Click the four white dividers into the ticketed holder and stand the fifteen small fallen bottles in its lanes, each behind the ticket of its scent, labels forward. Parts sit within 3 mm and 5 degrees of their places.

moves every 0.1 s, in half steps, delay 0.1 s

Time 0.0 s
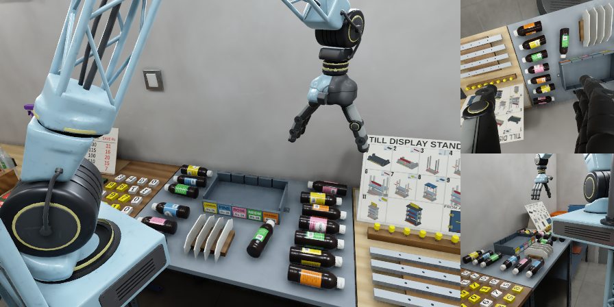C528 R561590432500600500419500558152t500408676i530590678m500590678r470590678e480466371

hold
R500498500t500503500i500497500m500497500r500497500
R500496500t500507500i500493500m500493500r500493500
R500496500t500510500i500490500m500490500r500490500
Rt500510499i500490499m500490499r500490499
Rt500509499i500490499m500490499r500490499
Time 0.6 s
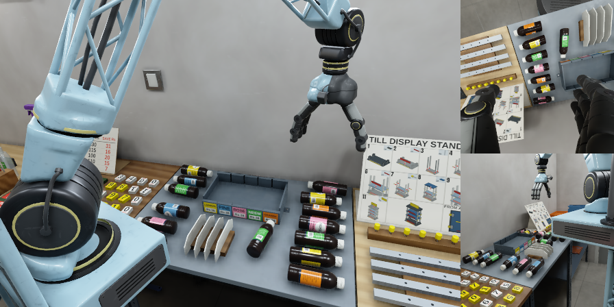C528 R561589432500600500419500558145t500414677i530583679m500583679r470583679e480465371

Rt500508500i500490500m500490500r500490500
Rt500507500i500489500m500489500r500489500
Rt500507500i500489500m500489500r500489500 B500500501
Rt500507500i500489500m500489500r500489500 B497500508
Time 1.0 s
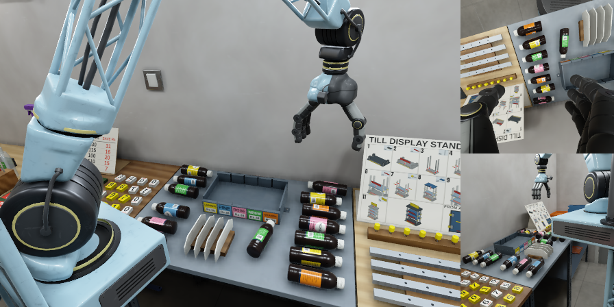C528 R561589432500600500419500558122t500424676i530570678m500570678r470570678e480465371

R500498500t500507499i500489500m500489500r500489500 B493500520
R497498500t500508499i500488500m500488500r500488500 B489500534
R496498502t500509500i500488500m500488500r500488500 B485499547
R497500503t500510500i500488500m500488500r500488500 B481499557
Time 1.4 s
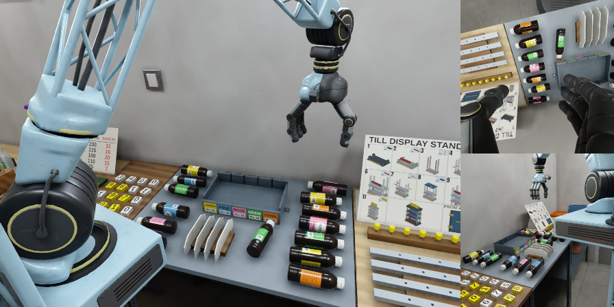C528 R555589438500600501416500554100t500432676i530556678m500556678r470556678e476465372

Rt500510500i500489500m500489500r500489500 B479499563
Rt500510500i500488500m500488500r500488500 B477499568
R500500500t500510500i500488500m500488500r500488500 B477498571
R498500501t500510500i500488500m500488500r500488500 B477498570
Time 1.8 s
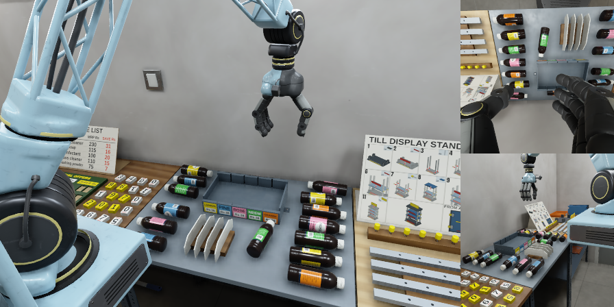C528 R529589455500600500407500538076t500443676i530543678m500543678r470543678e464465376

Rt500511500i500488500m500488500r500488500 B478499565
Rt500512500i500488500m500488500r500488500 B480499558
Rt500512500i500488500m500488500r500488500 B483499551
R500500500t500512500i500489500m500489500r500489500 B487499540
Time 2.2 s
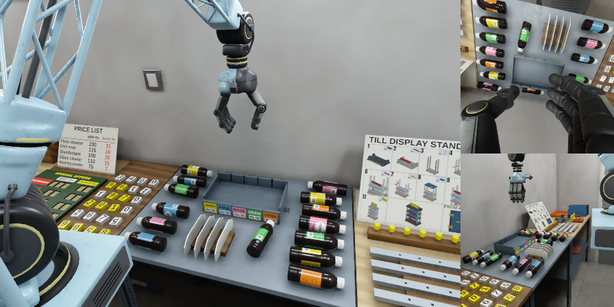C528 R499589468500600500402500519050t500455676i530528678m500528678r470528678e451465378

R502500499t500512500i500495500m500495500r500495500 B491500527
R506500498t500512500i500496500m500496500r500496500 B495500513
R506500498t500512500
Rt500512500
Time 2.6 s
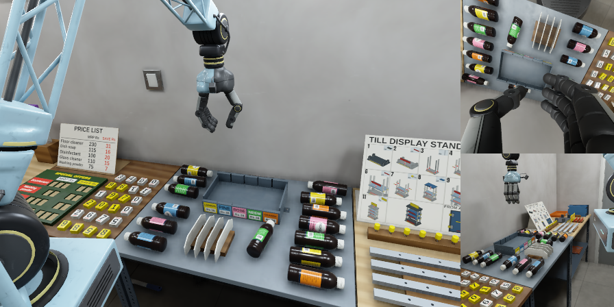C528 R485589472500600500400500510028t500468676i530519678m500519678r470519678e445465377

Rt500505498i500497499m500497499r500497499
Rt500501500i500499500m500499500r500499500
R500500500t500502500
Rt500504499i500498499m500498499r500498499
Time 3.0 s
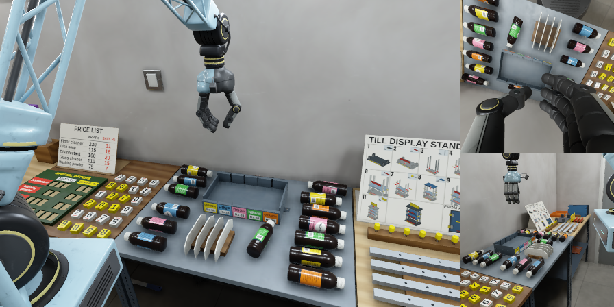C528 R486589472500600501400500510016t500477676i530517678m500517678r470517678e446465377

Rt500500501i500501500m500501500r500501500
Rt500502500
Rt500504499i500499500m500499500r500499500
Rt500501500i500501500m500501500r500501500
R500516487
R499538471t500500501
R499566454501504502500
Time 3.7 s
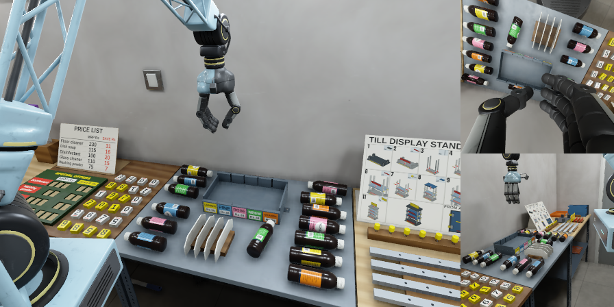C528 R486590471500600501400500510013t500480675i530517678m500517678r470517678e446465377

R499586441500510506500
R500598432501514508500
R499600430501514510500
R497600429501514510500
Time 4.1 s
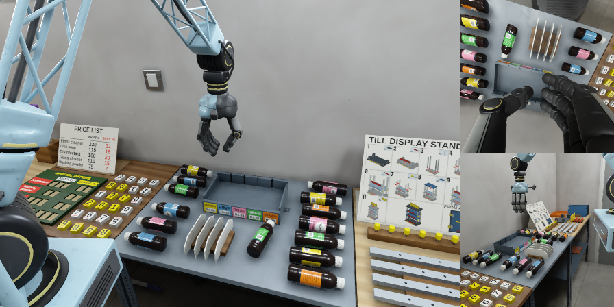C528 R486608459497600501401497516014t500480676i530518678m500518678r470518678e450467376

R499600430501516510500
R500600432503516509500
R500600432503514508500
R499602435502510506500
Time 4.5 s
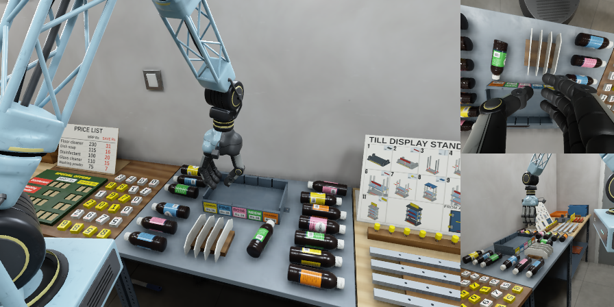C528 R485630444489599503404489527014t500480676i530518678m500518678r470518678e460471377

R498602439501506504500
R498588450501504502500
R499568466
R498540482
